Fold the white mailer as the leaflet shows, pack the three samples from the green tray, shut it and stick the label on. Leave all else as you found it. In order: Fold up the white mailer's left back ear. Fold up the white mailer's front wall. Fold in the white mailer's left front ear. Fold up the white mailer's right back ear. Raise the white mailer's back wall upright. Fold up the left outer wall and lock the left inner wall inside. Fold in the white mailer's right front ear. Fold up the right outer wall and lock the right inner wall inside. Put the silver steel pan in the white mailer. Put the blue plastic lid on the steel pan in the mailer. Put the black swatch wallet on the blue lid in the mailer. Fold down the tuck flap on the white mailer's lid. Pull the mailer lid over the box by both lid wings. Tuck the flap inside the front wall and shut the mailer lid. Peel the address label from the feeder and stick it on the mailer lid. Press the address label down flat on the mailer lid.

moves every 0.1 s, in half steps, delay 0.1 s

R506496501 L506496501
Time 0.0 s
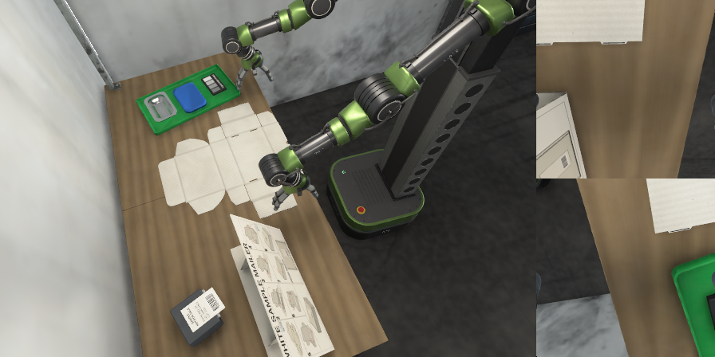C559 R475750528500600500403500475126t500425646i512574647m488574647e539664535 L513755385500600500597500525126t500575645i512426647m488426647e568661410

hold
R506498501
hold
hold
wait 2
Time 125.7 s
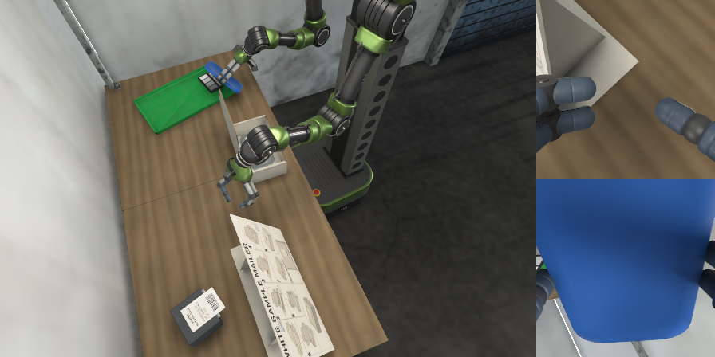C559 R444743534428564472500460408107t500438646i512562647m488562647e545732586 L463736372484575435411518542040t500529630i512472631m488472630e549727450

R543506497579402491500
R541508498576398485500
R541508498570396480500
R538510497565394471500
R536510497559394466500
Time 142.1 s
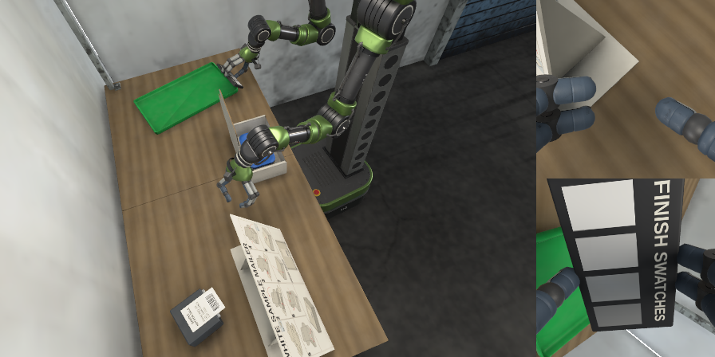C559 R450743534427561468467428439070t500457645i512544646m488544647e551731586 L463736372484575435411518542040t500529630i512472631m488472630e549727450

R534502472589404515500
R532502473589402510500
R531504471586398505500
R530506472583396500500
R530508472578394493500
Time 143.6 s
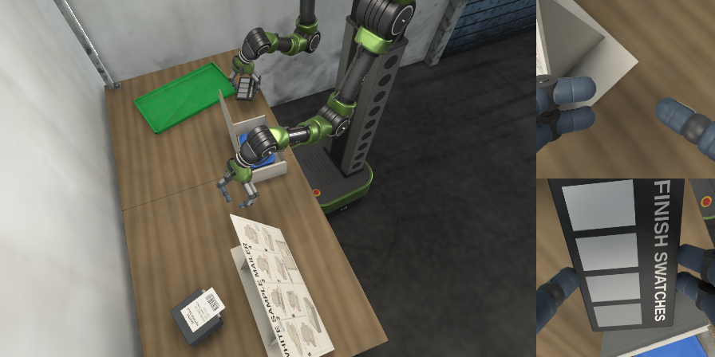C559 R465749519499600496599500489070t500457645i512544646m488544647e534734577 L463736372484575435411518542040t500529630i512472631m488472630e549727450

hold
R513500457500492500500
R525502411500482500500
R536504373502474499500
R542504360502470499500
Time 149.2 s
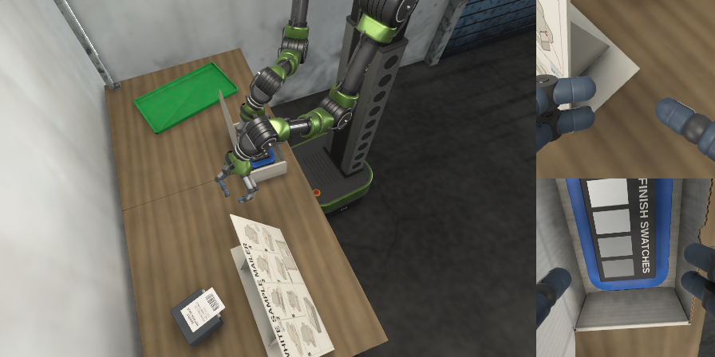C559 R477744452501600497595500533084t500449646i512551647m488550647e518717537 L464726372484575435411518542040t500529630i512472631m488472630e550717450

hold
L500496504
hold
hold
R500496533 L508492497482514490500
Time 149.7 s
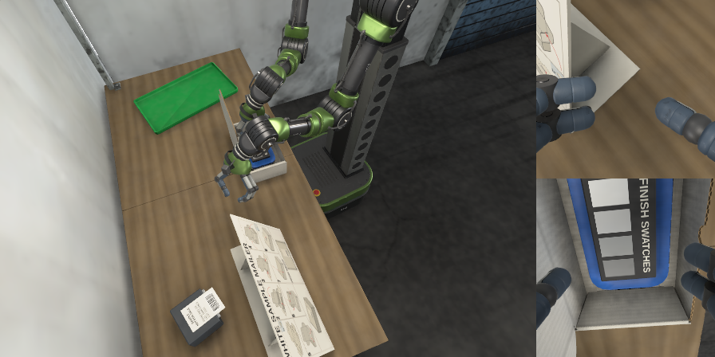C559 R477744452501600497595500533084t500449646i512551647m488550647e518716537 L463726372484575435411518542040t500529630i512472631m488472631e549716450

R497494578 L518484487453536478500
R493492620 L524474482429558462500
R492490645 L525466487416570453500
R494488655 L519464500413576448500
R492488656 L515466512413578444500
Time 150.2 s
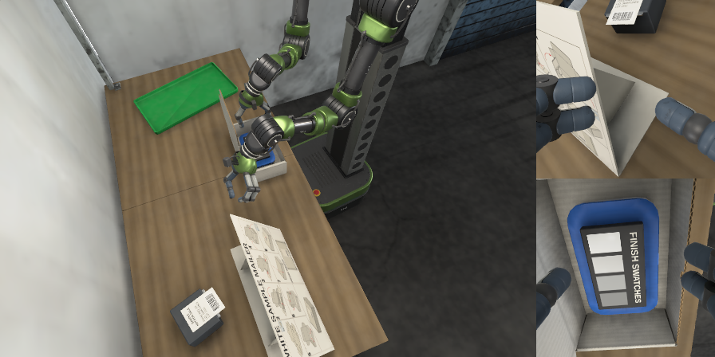C559 R476743469501600496595500533084t500449646i512551647m488550647e521721549 L467722369475552418433551553040t500529630i512472631m488472630e554719454

R492490656 L509474525416580442500
R491490655i500499500m500499500 L506480536418582438500
R488482635501498502500t500502500i500498500m500498500 L508488550422582436500
R484468607500498504500t500507500i500495500m500495500 L509496560425584434500
R476448555500494507500t500501500i500499500m500499500 L513508570428584430500
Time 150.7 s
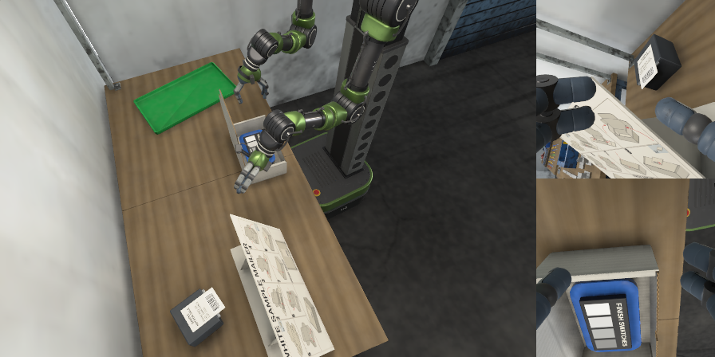C559 R473740499501600496594501533082t500450646i512549647m488549647e529724571 L468717374443521421490594532040t500529630i512472631m488472630e563722461

R467430504497492511500t500506500i500494500m500495500 L519522575431584428500
R460416463497490514500t500502500i500496500m500497500 L528534579434584426500
R456406441496488517500t500504500 L537544581439584422500
R455404432495488518500t500509499i500493500m500493500 L549552582443584420500
R454404430495488518500t500502499i500498500m500498500 L562558584446584418500
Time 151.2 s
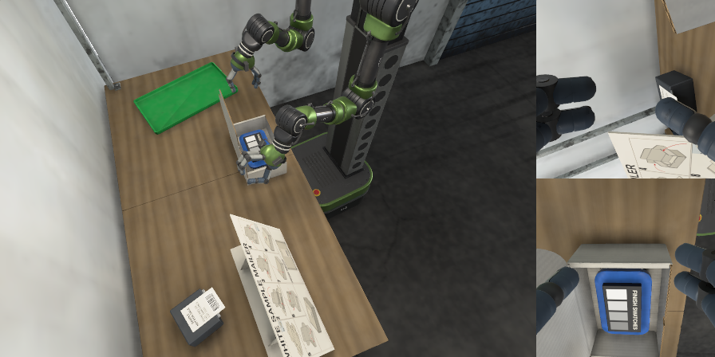C559 R466726497493600494592509538071t500456646i512544647m488544647e526724567 L471722390417528452543588478040t500529630i512472631m488472630e573724469

R455406432495488518500t500504499i500496500m500496500 L580562582450584416500
R454408430495488518500t500499495i500499494m500499494 L594564578453584414500
R452410431495488518500t500501493i500498493m500498493 L608564571456582412500
R451412429492488517500t500501493i500498492m500498492 L620562564460582410500
R451412429492488517500t500503493i500497493m500497493 L605548547468566423500
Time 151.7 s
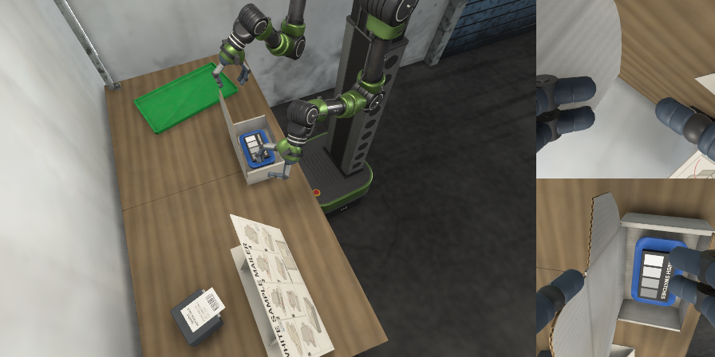C559 R456708483482598489587521545061t500461640i512538641m488539641e514720549 L488735406426566484553541426040t500529630i512472631m488472630e582724476

R451410429492488517500t500504493i500496493m500496493 L570528529481542451500
R459426443495490515500t500503496i500498498m500498498
Rt500504499i500497499m500497499
R490478485t500501499i500500499m500500499
Rt500504499i500497499m500497499
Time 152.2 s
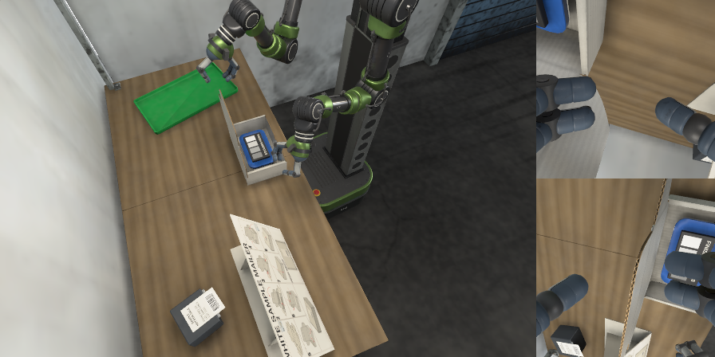C559 R448694471474595484581530550051t500466633i512534635m488534635e506713535 L500741411444583491542519411040t500529630i512472631m488472630e587723480

Rt500508497i500494498m500494498
Rt500511496i500492498m500492498
Rt500499500i500500499m500500499
Rt500493500i500504499m500504499
hold
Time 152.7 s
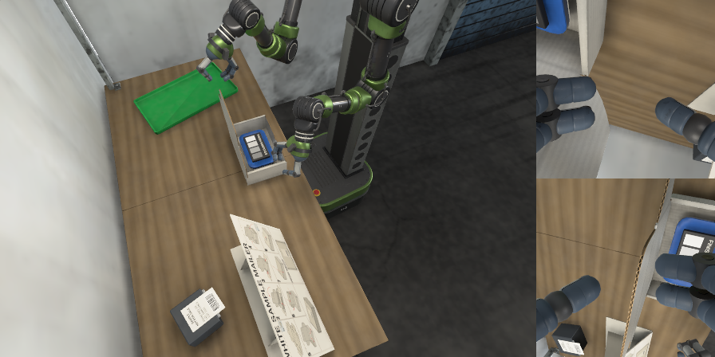C559 R448693470474595484581531550040t500472631i512529633m488529633e506712534 L500741411444583491542519411040t500529630i512472631m488472630e587723480

L499498503
hold
hold
hold
B500501499
B497508495
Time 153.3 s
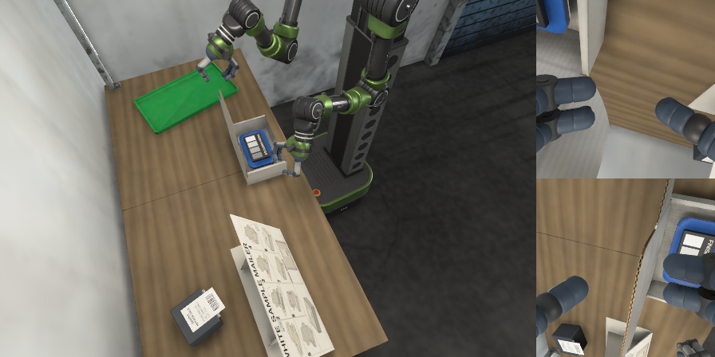C559 R448693470474595484581531550050t500466631i512533632m488533632e506712534 L499741411444583491542519411040t500529630i512472631m488472631e587723480

B493520488
B488533479
B485543472
B482552468
B481557465
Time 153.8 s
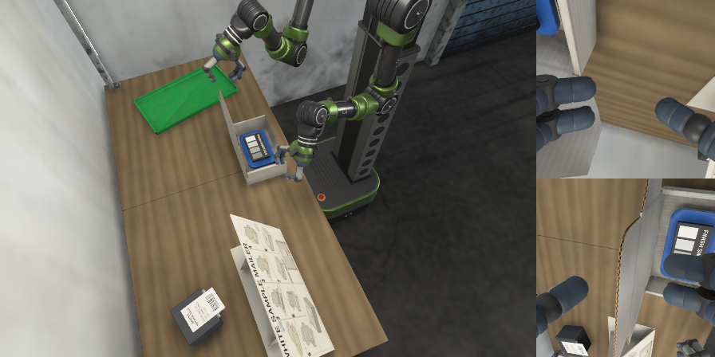C559 R455693468473595486584531544050t500466631i512533632m488533632e516712528 L502741405444583495536519408040t500529630i512472631m488472631e594723470

B481558464
B482555465
B484549468
B486541473
B490530480
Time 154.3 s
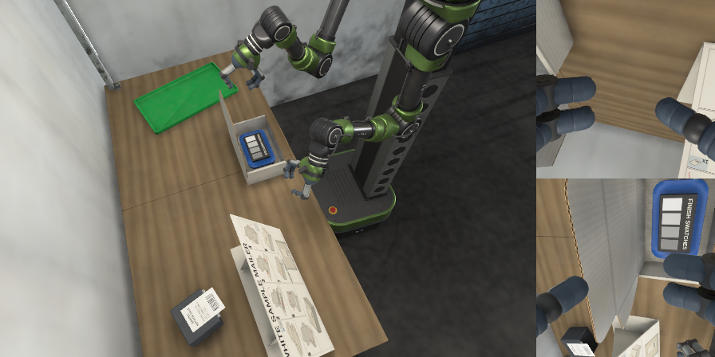C559 R469693459471595490589531533050t500466631i512533632m488533632e537712513 L508741391444583503524519405040t500529630i512472631m488472631e607723444

B494517489
hold
R496500509
hold
hold
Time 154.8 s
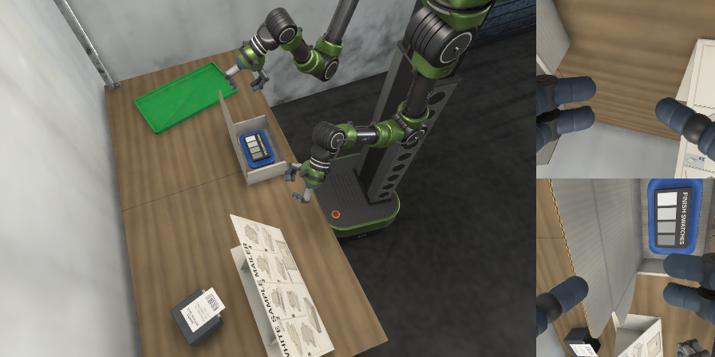C559 R471693459471595490590531531050t500466631i512533632m488533632e542713508 L508741389444583504521519404040t500529630i512472631m488472630e610723436

hold
hold
hold
hold
hold
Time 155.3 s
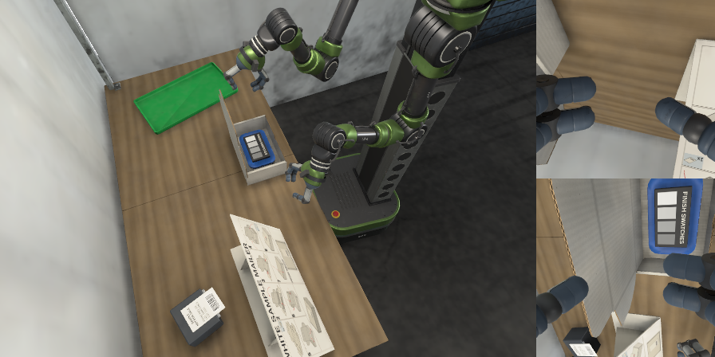C559 R472693458471595490590531531050t500466631i512533632m488533632e542712508 L509741388444583504521519404040t500529630i512472631m488472631e610723437

hold
hold
hold
R450518480500502500500 L484514546
R403536462 L464532593500502500500
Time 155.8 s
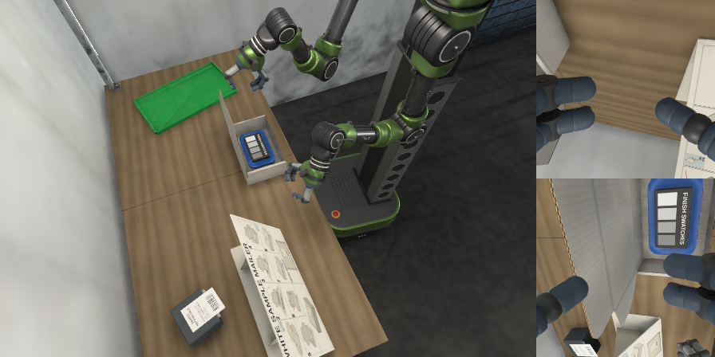C559 R471693458471595490590531531050t500466631i512533632m488533632e542712508 L509741389444583504521519404040t500529630i512472631m488472630e610723436

R402536465 L446546633
R435526479499502498500 L439550647
R470520493t500505498i500497499m500497499 L439550651500502500500
R487522499t500504498i500497498m500497498 L447552644t500499499
R494528499t500504499i500497499m500497499 L464558608500504500500t500496498i500502499m500502499
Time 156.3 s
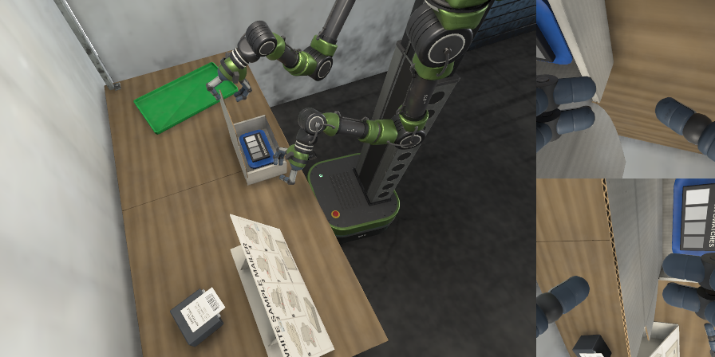C559 R457699453472596491591530530047t500468630i512532632m488532632e537709506 L497750414444583504520518404040t500529630i512472631m488472630e609723432

R494534499t500509496i500493497m500492497 L480566562t500496500i500504500m500503500
R492536498t500503500i500496500m500495500 L493574526t500496498i500503499m500503499
R492536498t500505499i500495499m500495499 L498572508t500491496i500507498m500507498
R492536498t500501502i500498501m500498501 L501554502t500497500i500504500m500504500
R492532498t500503499i500497499m500497499 Li500501500m500501500
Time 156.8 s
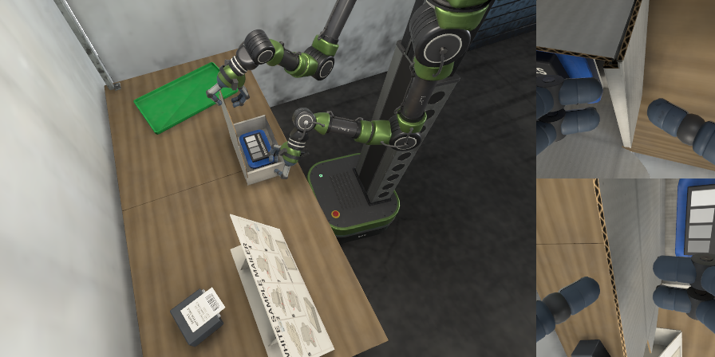C559 R455706452472595491591530529034t500475628i512526630m488525630e538711508 L494763425444583505519518404027t500521627i512478629m488477629e607724431

R496522500499500503500t500509496i500493498m500492498 Lt500494499i500505499m500505499
Rt500504501i500496501m500495501 Lt500497501i500504501m500504501
R503504501499500503500i500496501m500496501 Lt500497501
R503500501499500503500t500499502i500500501m500500501 Lt500498502i500503501m500503501
R504500502499500503500t500507497i500494498m500494498 Lt500497501i500505500m500504500
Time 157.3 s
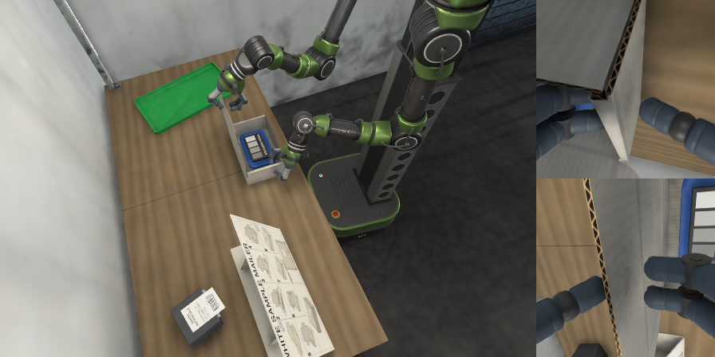C559 R454710452471595490590531529023t500480629i512520630m488519630e540712509 L494766425444583505519519404019t500518629i512482630m488481630e607723431

R504498502499500503500t500504500i500495500m500495500 Lt500496500i500505500m500505500
R504498502499500503500t500503501 Lt500495500i500505500
R504498502499500503500t500502502i500496501m500496501 Lt500495500i500499500m500504500
R504498502499500503500t500503501i500496500m500496500 L501500502t500496500m500504500
R504498502498500504500t500504500i500495500m500495500 Lt500501500m500505500
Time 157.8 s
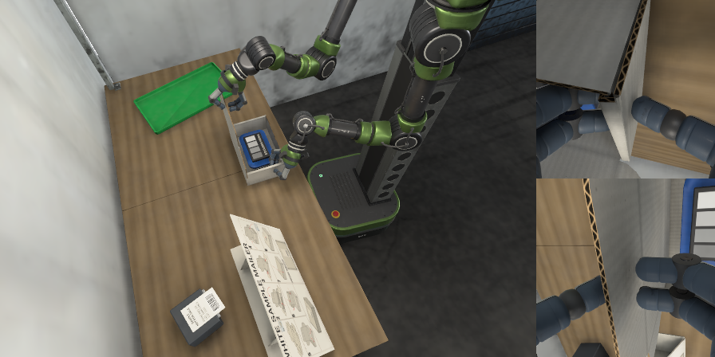C559 R455710452469595490590532529012t500485629i512515630m488514630e541712510 L494766425444583505519519404008t500512629i512486631m488487630e607723431

R504498502t500505500i500495500m500495500 Lt500496497i500505498m500503498
Rt500505500i500496500m500495500 Lt500489492i500511495m500508495
Rt500505500i500495500m500495500 L503500501t500482487i500515492m500512492
R506500501499500503500t500499500i500495500m500501500 Li500513493m500513492
R512504504495500518500i500498501 Li500513493
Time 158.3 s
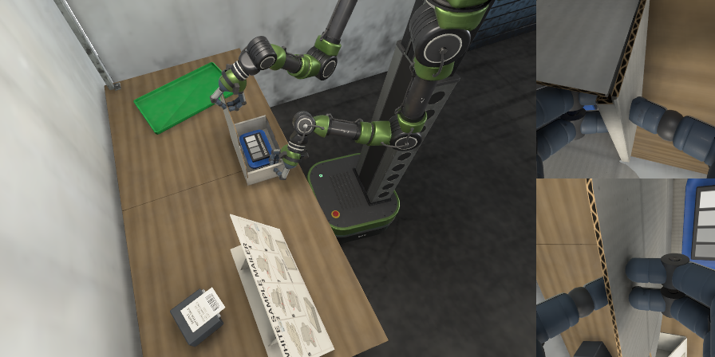C559 R455710452468594489589534529002t500489630i512508630m488509631e542713510 L494766425444583505519519404004t500509627i512488629m488488629e607723431

R521506508489500535500t500508494i500496497m500494496 Lt500485490
R530508510485500547500t500517489i500492494m500489494
R534510512482500554500t500521484i500487491m500485491
R534512512481500557500t500519486i500487492m500486492
R532516513482500558500
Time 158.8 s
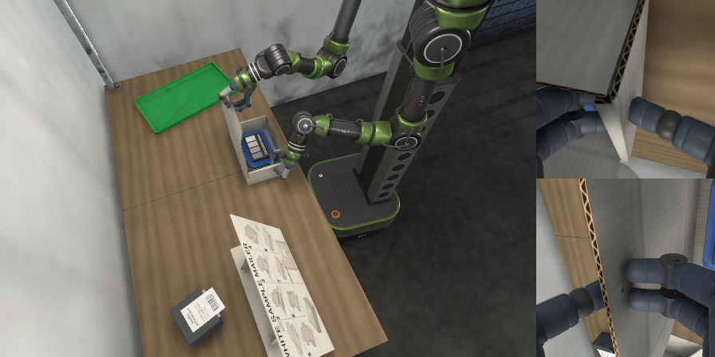C559 R459711453446582482578557525001t500490629i512508630m488508629e553719518 L494766425444583505519519404004t500509627i512488629m488488629e607723431

R531520511482500558500
R529524512482500558500
R525530510483500556500
R521536508485500555500
R512542504485498552500
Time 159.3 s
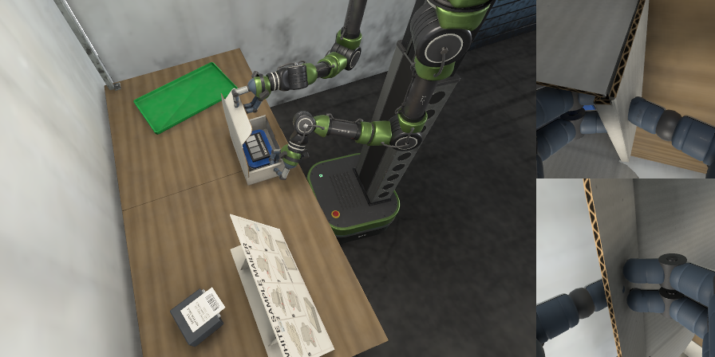C559 R463713455420554475551584515000t500491628i512507630m488508629e570724534 L494766425444583505519519404003t500509627i512488629m488488629e607723431

R503548501486498549500t500516489
R493552497486498549500
R484554493485498552500
R478554491485498555500
R472552489483496556500t500514492i500488492
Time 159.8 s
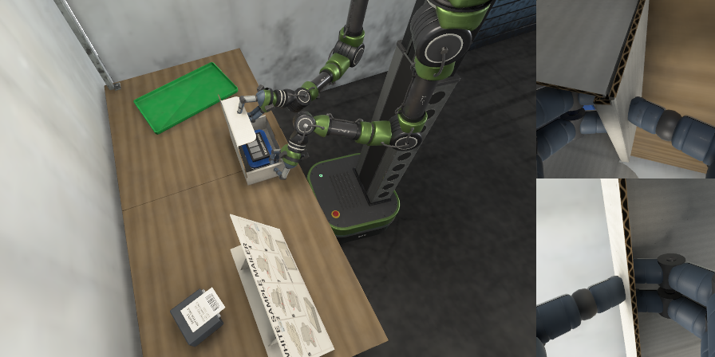C559 R462721455407522472521598506000t500493626i512507630m488507629e574724539 L494766425444583505519519404003t500509627i512488629m488488629e607723431

R476544489486496549500
R486532492491496534500
Rt500514491i500487490m500486490 Lt500486491i500514492m500514492
hold
R500510500
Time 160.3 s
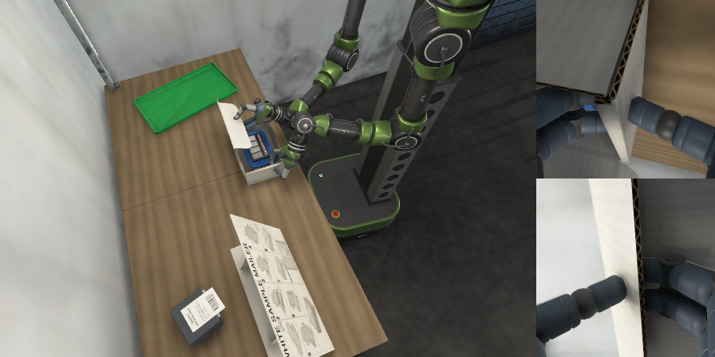C559 R459726454405494470494600498000t500492627i512507631m488507630e567723531 L494766425444583505519518404003t500509627i512488629m488488629e607723431

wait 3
Rt500514492i500486489m500486489
L502498499
hold
hold
R511502503505500485500t500508496i500492494m500491494 Lt500488492i500513493m500512493
R520494506508500476500t500501500i500499500m500499500 Lt500492495i500509495m500509495
R527488509512500466500t500499500i500501500m500501500 Lt500497499i500503499m500503499
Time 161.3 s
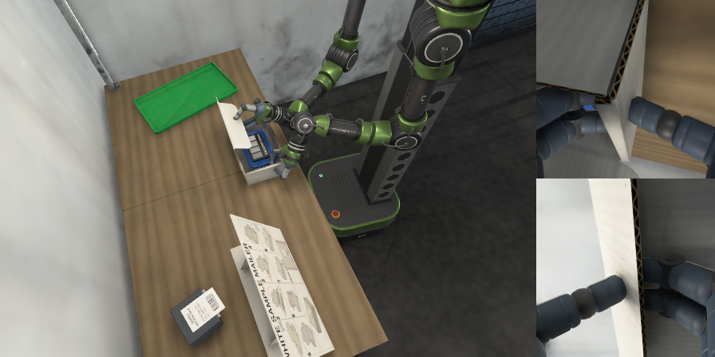C559 R459726453405494470495600498000t500492627i512507631m488507631e567723531 L494766425444583505519518404004t500509628i512488629m488488629e607723431

R531482511513498464500 L503496501t500501500i500499500m500499500
R532478510512498462500t500499500i500502499m500502499 Lt500502500i500498500m500498500
R532476510511498465500t500500499i500500499m500500499 Lt500500499i500500499m500501499
R534474509509498473500t500492500i500509499m500509499 L503498501t500501499i500500499m500500499
R537474510505498482500t500494501i500505500m500505500 L503494501t500504499i500497499m500497499
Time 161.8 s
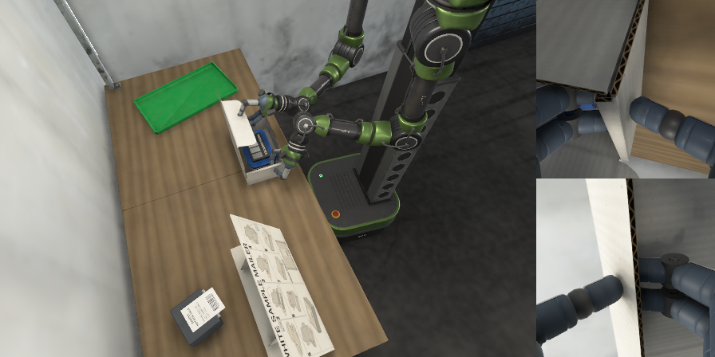C559 R464724455407519470519598506002t500490628i512509631m488509631e574724539 L494766424444583505519518404008t500511628i512486630m488486630e607723431

R537474510504498488500t500485501i500512500m500512500 L503474501t500512501i500491500m500491500
R538474512504500491500t500490501i500505500m500505500 L503450501t500508501i500494500m500494500
R538474512502500492500t500484500i500510500m500510500 L501432502t500510502i500492501m500492501
R538474512503500493500t500495500i500505500m500505500 L501422494i500496501m500496501
R535474511503500493500t500496500i500508500m500508500 L500414469
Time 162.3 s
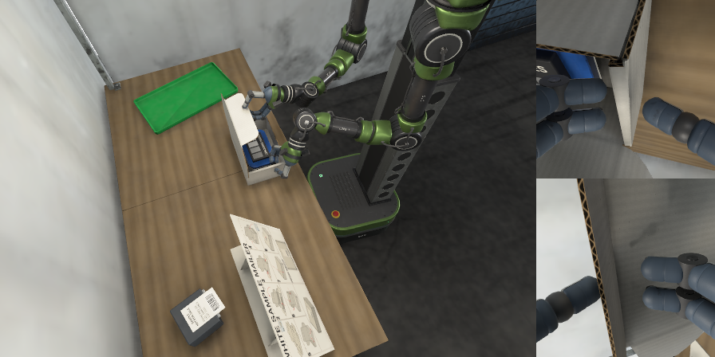C559 R471719457409530470529595509029t500474629i512519630m488519630e578724545 L494760424444583505519519404025t500521629i512479630m488479630e607723431

R531476516501502490500t500501500 L499406442m500499500
R516484540496506479500 L497402419500504500500
R498490568493512467500i500502500 L493404414498510501500t500501500i500499500m500499500
R492494581490512457500 L483416424495528503500
R498494579490506454500 L471428438490548504500t500502500i500498500m500498500
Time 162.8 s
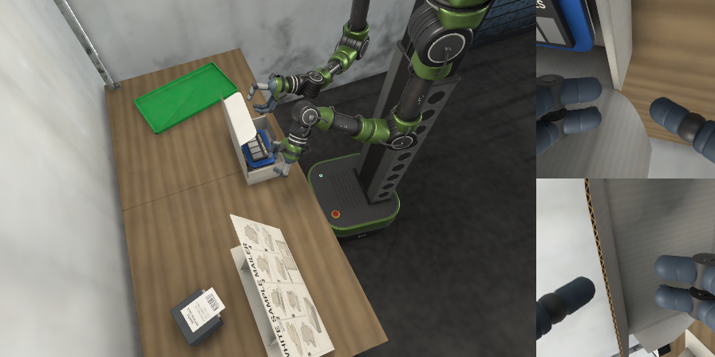C559 R475716463412540473539592508039t500471629i512527631m488527630e581723549 L493742414444583506517519403032t500525630i512476631m488476631e602724432

R508490566488498455500 L455442455487572506500
R512486556487494456500 L444452467484590505500t500502500i500498500m500498500
R503486554484496456500 L436460474483602506500
R488490557483500454500 L431462477481606507500t500502500i500498500m500498500
R468496562483502447500 L431464477481608507500m500498500
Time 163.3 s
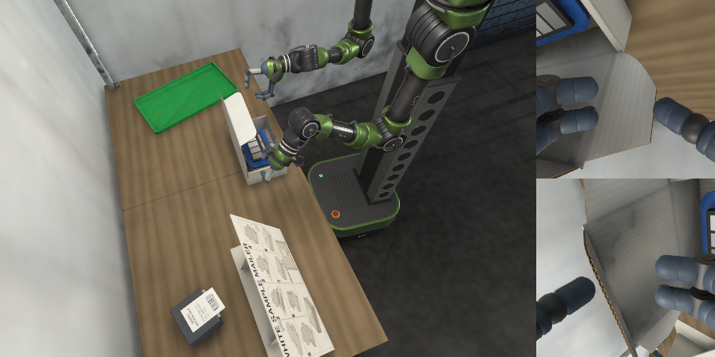C559 R475715477428562470565576500040t500471629i512527631m488527630e585723550 L484731405451583526470512405037t500528630i512474631m488474631e590723429

R457502567483502442500 L435464479482604509500
R456498565484496444500 L453472485486576509500
R459494559483488447500 L476482492492544505500
R454498543486482452500
R443510526486480455500 L501494502
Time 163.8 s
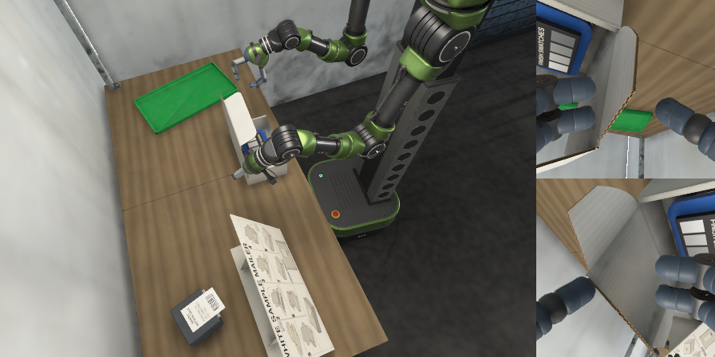C559 R467715489455580461588546493040t500471629i512528631m488527630e576724540 L473725402469585543421501439040t500529630i512472631m488472631e574720420

R424530507487484454500
R409546494486490452500
R399550486487494449500 L500500500
R404544487488498451500
R433528490490498466500
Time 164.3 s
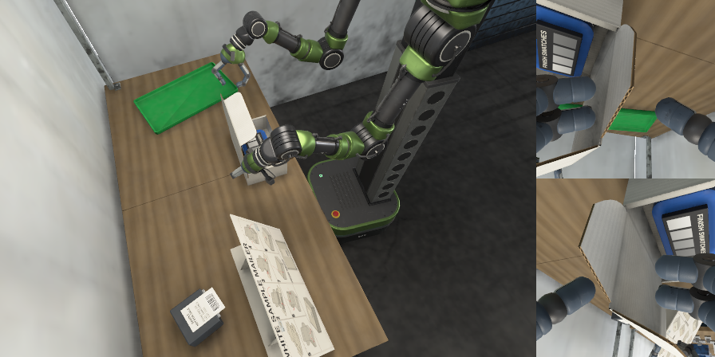C559 R453722491487586450599515500040t500471629i512528631m488527630e550721534 L473725402469585543419501441040t500529630i512472631m488472631e573719420

R465512496496500482500
hold
hold
hold
hold
